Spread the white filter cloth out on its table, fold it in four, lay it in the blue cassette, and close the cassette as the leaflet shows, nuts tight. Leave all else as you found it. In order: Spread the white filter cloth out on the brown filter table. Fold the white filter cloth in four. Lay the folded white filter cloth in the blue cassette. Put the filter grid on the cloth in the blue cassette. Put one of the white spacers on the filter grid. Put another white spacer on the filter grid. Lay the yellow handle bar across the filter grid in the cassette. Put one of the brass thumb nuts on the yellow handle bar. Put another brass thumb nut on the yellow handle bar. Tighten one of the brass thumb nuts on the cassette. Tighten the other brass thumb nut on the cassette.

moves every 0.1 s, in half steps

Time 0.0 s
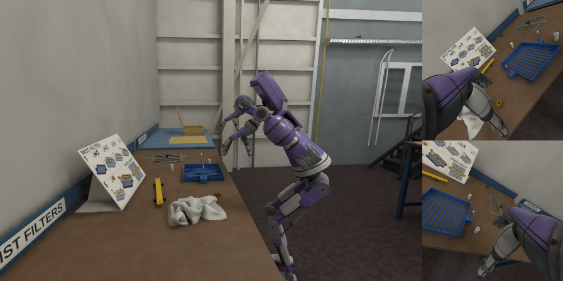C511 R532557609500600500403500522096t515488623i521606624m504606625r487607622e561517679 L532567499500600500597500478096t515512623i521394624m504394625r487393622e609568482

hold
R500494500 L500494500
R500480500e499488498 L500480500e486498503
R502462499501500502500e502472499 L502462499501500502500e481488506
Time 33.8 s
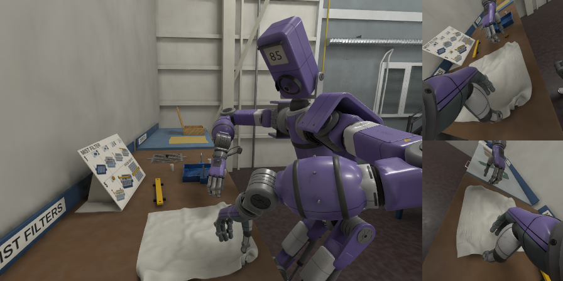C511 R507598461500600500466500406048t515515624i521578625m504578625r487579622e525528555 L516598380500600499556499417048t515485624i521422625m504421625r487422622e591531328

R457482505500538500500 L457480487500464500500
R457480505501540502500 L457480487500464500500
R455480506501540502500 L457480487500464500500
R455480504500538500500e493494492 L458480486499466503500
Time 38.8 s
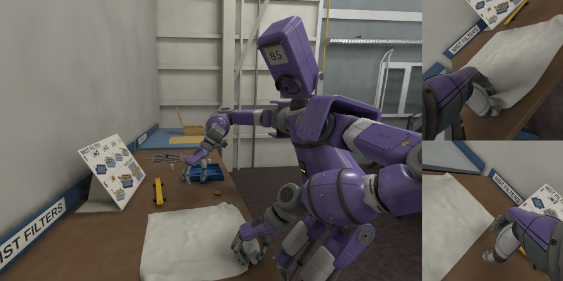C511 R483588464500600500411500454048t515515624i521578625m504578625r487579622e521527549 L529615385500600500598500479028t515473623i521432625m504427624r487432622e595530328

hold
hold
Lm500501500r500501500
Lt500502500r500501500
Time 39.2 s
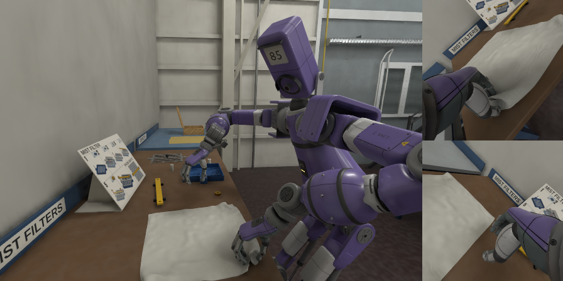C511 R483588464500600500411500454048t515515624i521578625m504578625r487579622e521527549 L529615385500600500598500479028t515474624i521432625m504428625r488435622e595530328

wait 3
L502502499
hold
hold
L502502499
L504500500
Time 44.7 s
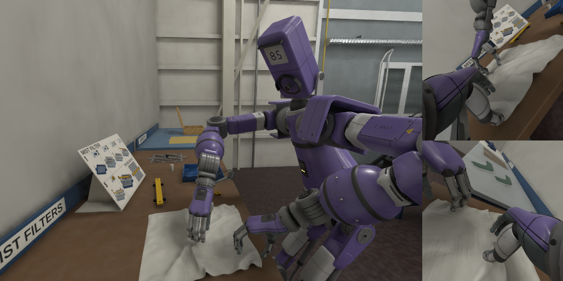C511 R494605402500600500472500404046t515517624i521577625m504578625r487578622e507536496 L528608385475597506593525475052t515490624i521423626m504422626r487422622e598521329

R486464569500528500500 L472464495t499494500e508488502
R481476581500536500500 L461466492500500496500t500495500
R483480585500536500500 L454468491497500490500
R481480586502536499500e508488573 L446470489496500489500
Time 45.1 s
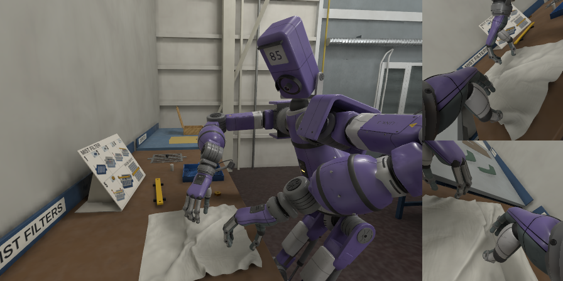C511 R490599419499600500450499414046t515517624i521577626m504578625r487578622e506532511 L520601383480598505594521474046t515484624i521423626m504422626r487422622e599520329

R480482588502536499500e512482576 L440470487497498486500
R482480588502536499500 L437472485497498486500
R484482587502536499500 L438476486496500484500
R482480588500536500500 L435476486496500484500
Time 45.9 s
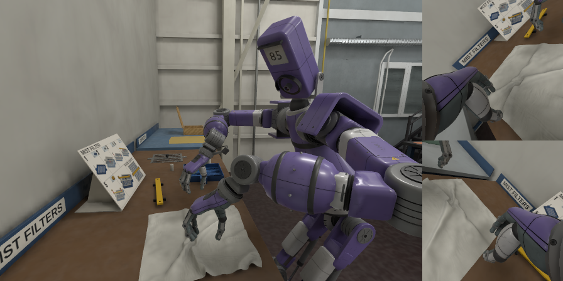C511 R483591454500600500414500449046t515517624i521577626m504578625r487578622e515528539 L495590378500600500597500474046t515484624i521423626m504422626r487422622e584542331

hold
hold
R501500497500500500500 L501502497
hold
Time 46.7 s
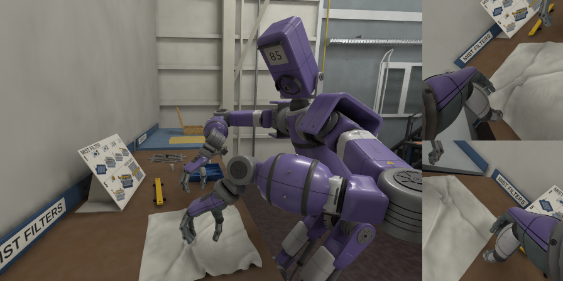C511 R482593455500600500410500456046t515517624i521577626m504578625r487578622e515529540 L495592377500600500598500481046t515484624i521423626m504422626r487422622e582545331

R495530491500528500500 L498532492500470500500
R493534492500532500500 L496536493500468500500
R494536494500532500500 L497536495500466500500
R494538494501530502500e488524466 L497536495498468501500
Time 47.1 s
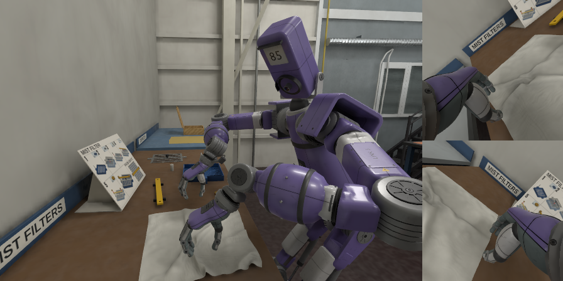C511 R481600453500600500403500476046t515517624i521577626m504578625r487578622e513535534 L494599375500600501600500504046t515484624i521423626m504422626r487422622e581549333

R496544493501526502500 L499542494498470501500
R497556495 L500558496500482500500
R499564498500506500500 L499572498
R500554500 L500560500
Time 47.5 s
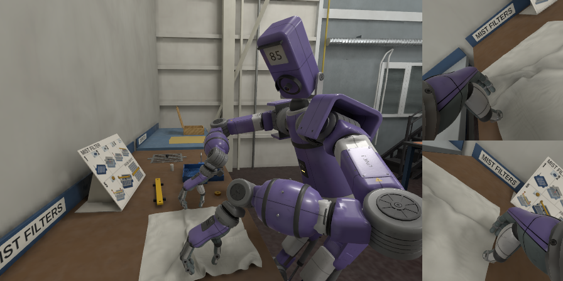C511 R481612453500600500401500486046t515517624i521577626m504578625r487578622e512541529 L494612375500600500599500515046t515484624i521423626m504422626r487422622e581556335

R500536500500500500500 L500538500
R500518500 L500518500
hold
hold
Rt500502500i500496500m500497500r500497500 Lt500498500i500503500m500503500r500503500
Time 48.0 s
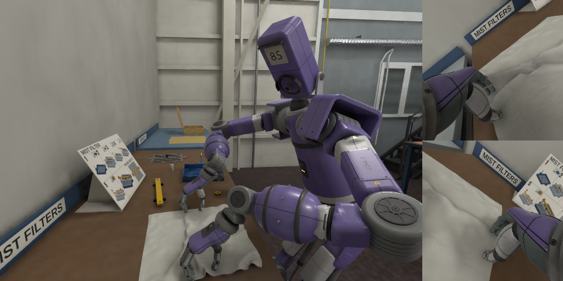C511 R480614452499600500401499486045t515517624i521577626m504577625r487578622e512544529 L494614375500600500599500515046t515484624i521423626m504422625r487422622e581558336

Rt500505500i500494500m500495500r500495500 Lt500495500i500505500m500505500r500505500
Rr500495500 L500504500i500505500m500505500r500505500
Ri500494500m500495500r500495500 Lt500495500i500506500m500505500r500506500
Rt500504500i500494500m500495500r500495500 Lt500495500i500506500m500505500r500506500
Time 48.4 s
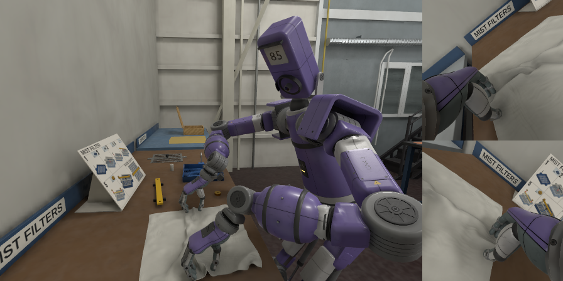C511 R480614452499600500401499486037t514519624i521572626m504572625r487572622e512544529 L494614375500600500599500515037t515480625i521428626m504428625r487428622e581558336

Rt501504500i500493500m500495500r500495500 Li500506500m500505500r500506500
Rt500505500i500493499m500495500r500495500 Lt500495500i500506500m500505500r500506500
Rt500505500i500493499m500495500r500495500 Lt500495500i500506500m500505500r500506500
Rt500505500i500494500m500495500r500495500 Lt500494500i500506500m500505500r500506500
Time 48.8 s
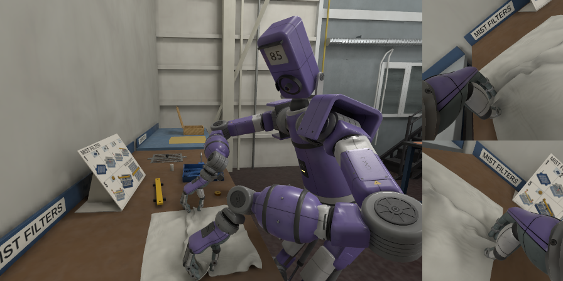C511 R481614452500600500401500485026t515523625i521563625m504564625r487565622e512544529 L494614375500600500599500515025t515476625i521436626m504435625r487437622e581558336

Rt500505500i500496500m500495500r500495500 Lt500494500i500506500m500505500r500506500
Rt500506500i500495500m500495500r500495500 Lt500494500i500507500m500505500r500506500
Rt501506500i500494500m500495500r500495500 Lt501494500i500507500m500505500r500506500
Rt501507500m500495500r500495500 Lt501493500i500507500m500505500r500506499
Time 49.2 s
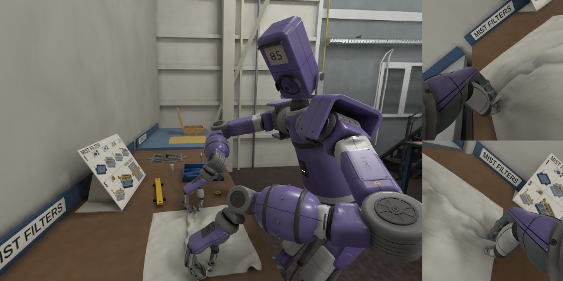C511 R481614452500600500401500485016t514527625i521557626m504558625r487558622e512544529 L494614375500600500599500515012t515470625i521444626m504441625r487444622e581558336

Rt501507500i500494500m500495500r500494500 Lt500493499i500507499m500505500r500506499
Rt500508500i500494500m500495500r500494500 Lt500493500i500508499m500505500r500506500
Rt500508499i500494499m500495500r500494500 Lt500494500i500507499m500505500r500505500
Rt500509499i500493498m500495500r500494500 Lt500494500m500505500r500504500
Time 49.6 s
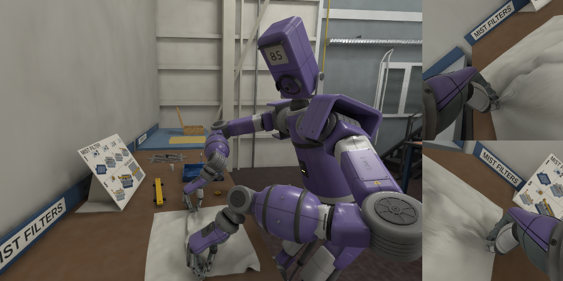C511 R481614452500600500401500485003t514534625i521551626m504552625r487551622e512544529 L494614375500600500599500515001t515465625i521450626m504447626r487451622e581558336

Rt501508499m500495500r500495500 Lt500497499m500506500
Rt501503499i500499500m500499500 Li500501499m500506499
Rt501508498i500496499m500498499 Lt501490498i500503499m500502499
Rt501513496i499493497m500497498 L502506499t501485496i499505498m500501498
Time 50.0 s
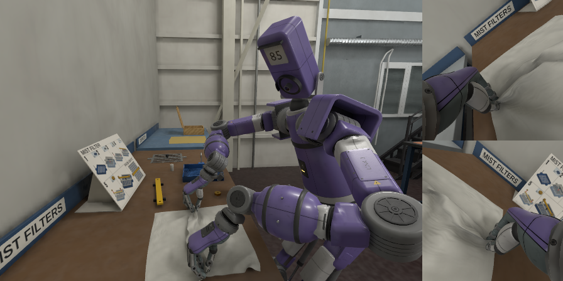C511 R481614452500600500401500485000t515535625i521550625m504550625r487547622e512544529 L494614375500600500599500515000t515465626i521451625m504449626r487453622e581558336

Rt502515495i499492497m500496498 Lt501481494i499507497m500503497
Ri499492497
hold
Lm501504498
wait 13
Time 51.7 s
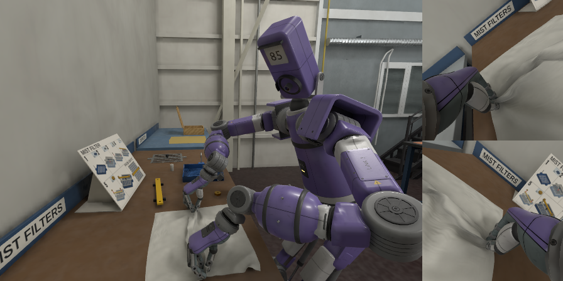C511 R481614452500600500401500485000t515536625i521550625m504549625r487547622e512544529 L494614375500600500599500515000t515465625i521452625m504448625r487453622e581558336

R501484502e496484502 L500484500e497486495
R501462502e496472505 L500462500
R498446501e497466506 L499444498
R500448500e497470506 L502446499
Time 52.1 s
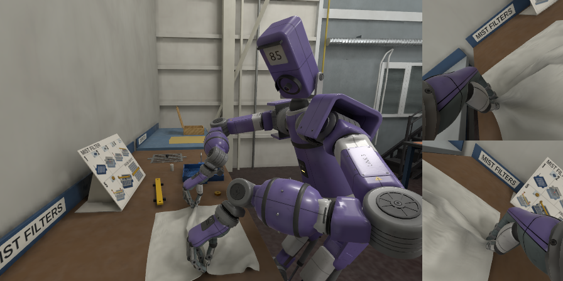C511 R481608453500600500401500486000t515536624i521550625m504548625r487547622e512540529 L494608375500600500599500515000t515465625i521452625m504448625r487453622e581555335

R500466500 L500464500
hold
hold
R500500500
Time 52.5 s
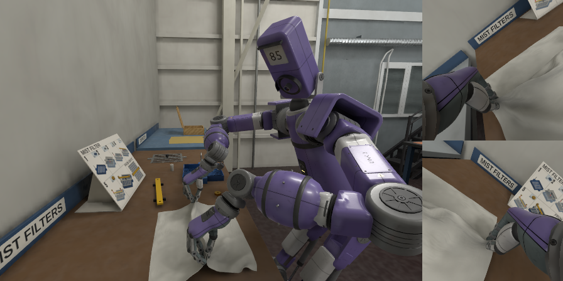C511 R481604453500600500401500486000t515536624i521550625m504548625r487547622e511537530 L494604375500600500599500515000t515465625i521452625m504448625r487453622e580553334

hold
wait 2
R490484499 L488484500500502500500
R480464497500498500500 L474464498500504500500
R468438495 L456438495500508500500
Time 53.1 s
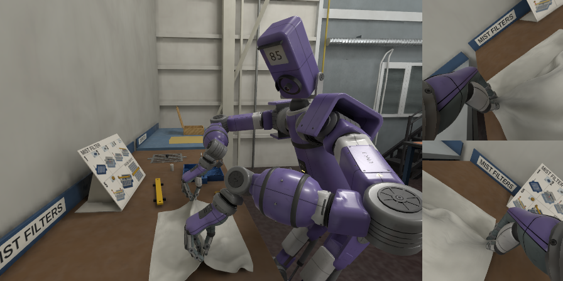C511 R479600452500600500401500485000t515536624i521550625m504548625r487547622e511535530 L491600375500600500599500513000t515465625i521452625m504448625r487453622e578553335

R461426496500498500500e496454500 L446426493500510500500
R456414495500496500500e496448497 L440414494500512500500
R454416496e498452496 L438416495500512500500
R450420496500496500500e498458492 L434418495500512500500
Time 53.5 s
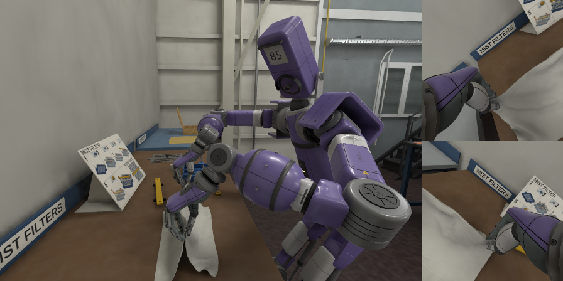C511 R470584451500600500401500483000t515536624i521550625m504548625r487547622e510526530 L480584373500600500600500505000t515465625i521452625m504448625r487453622e568552337

R444428494500496500500e497464490 L431426495498512501500
R433434491500494500500e495470482 L424434491499510503500
R430450493500492500500e494478476 L426452490501508502500
R450494496500490500500 L449496494500508500500
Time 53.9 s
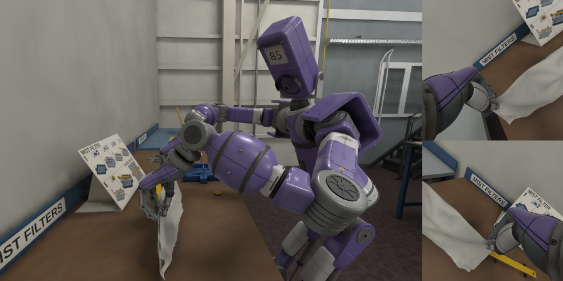C511 R458571450500600500402500479000t515536624i521550625m504548625r487547622e509520526 L465571372500600501600500498000t515464625i521452625m504448625r487453622e554550343

R476540497498490501500 L477540499498510501500
R513572502500492500500 L513570502498508501500
R537574505499492503500 L538574502499508503500
R557570505499492503500 L557572503501506502500
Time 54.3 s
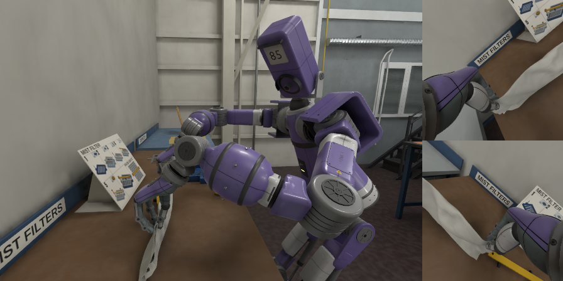C511 R458582450500600500404500473000t515536624i521550625m504548625r487547622e510526527 L465581372500600500600500492000t515464625i521452625m504448625r487453622e557553343

R566568507500494500500e509530525 L566568507500506500500
R570566507500494500500e510528522 L570566507500506500500
R572566506500494500500e510532522 L572566506500508500500
R575564507499492498500e512534521 L575562507502508499500
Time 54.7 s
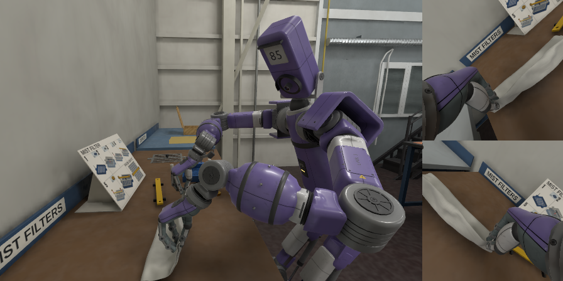C511 R472595451499600500405499468000t515536624i521550625m504548625r487547622e512532532 L479595373499600500599501487000t515464625i521452625m504448625r487453622e571555337

R576560509501494497500 L574560510501508497500
R568548508 L567548506
R567544506 L565544506
R563536507 L565536506
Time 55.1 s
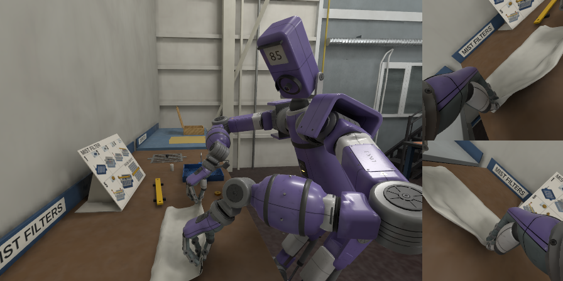C511 R486606453500600500406500466000t515536624i521550625m504548625r487547622e514540535 L493606375499600500599500484000t515464625i521452625m504448625r487453622e583551333

R563532507e508524507 L566532507
R565530506500498500500e508522507 L566530507
R560528506e508524502 L560528506
R540518503 L539518504
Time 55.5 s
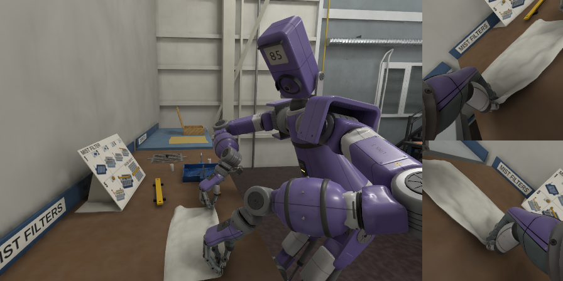C511 R499612454500600500406500465000t515536624i521550625m504548625r487547622e516545536 L506612376499600500599501484000t515464625i521452625m504448625r487453622e590544330

hold
L501500502502500499500
hold
hold
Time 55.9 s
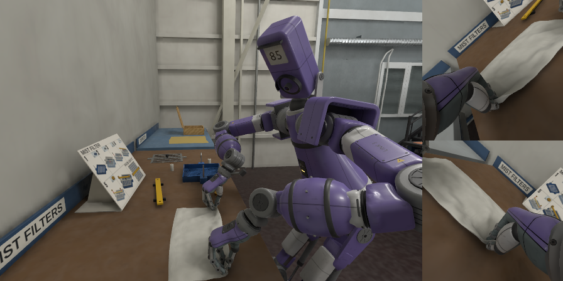C511 R501613454500600500406500465000t515536624i521550625m504548625r487547622e516546536 L508613377500600501599500484000t515464625i521452625m504448625r487453622e591542330

R502500499t501513496m500498499 L502500499
R503500501t501506498i500501500m500506501r499508501 L504502498t501491497i500499500m500497500r499493501
R505500502t500491500i500517502m500514501r499517502 L506502499t501507499i500483502m500485500r499482502
R508500502t500481500i500523500m500526501r498528500 L509500500t500518499i500474501m500481500r500473501
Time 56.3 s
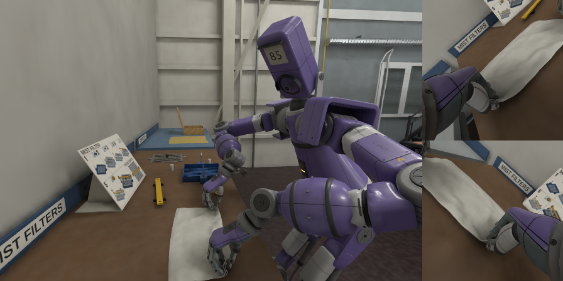C511 R502613454500600500406500465010t515534624i521559627m504558625r486559623e516546536 L509613376500600501599500484009t515466624i521443627m504440625r486441623e591542330

R512500500t500479501i500523500m500519500r501521500 L510500501t500521500i500476500m500480500r500481500
R514500501t500487500i500514499m500515500r502510498 L513500502t500514500i500484499m500487500r501491498
R516500500i500506499r502505499 L515500503i500494499r501494499
R517498502 L517496502t500501500
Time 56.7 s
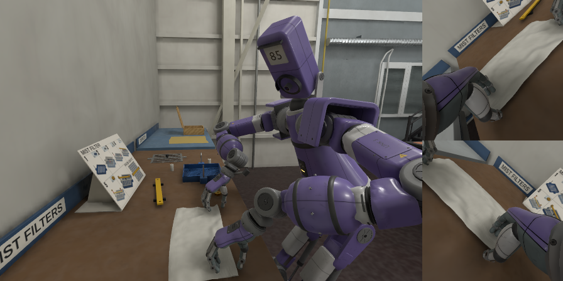C511 R505613455500600500406500465045t515517624i521577626m504577626r488576622e517547537 L512613377500600501599500484045t515484625i521423626m504423625r487424622e592539329

R517492502 L517492502
R515486503 L517484502
R510474501 L512474500
R504462498e493476499 L503464501
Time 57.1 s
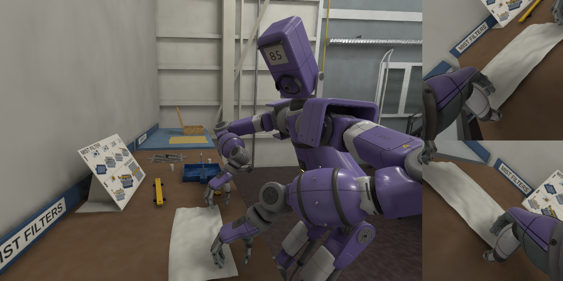C511 R507609455500600500406500465046t515516624i521577625m504577626r488577622e517546537 L515609377500600500599500484046t515484625i521423625m504423625r488422622e593533329

R495448491e486464496 L490450503500502500500
R488440486500496500500e487458493 L478442505500506500500
R487450484500482500500 L465450508500518500500
R487464484500468500500 L456464511500532500500
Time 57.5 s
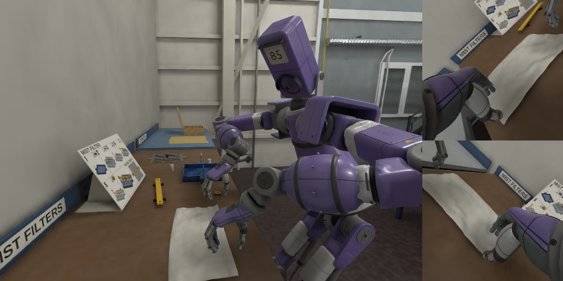C511 R505598452500600500410500457046t515516624i521577625m504577626r488577622e515539537 L510599378500600500597500475045t515484625i521423625m504423625r488422622e593531328

R486476483500460500500 L448474513500540500500
R482478480500460500500 L440476515500540500500
R481480478500460500500 L435478515500540500500
R480480477499460498500 L434480518498540501500
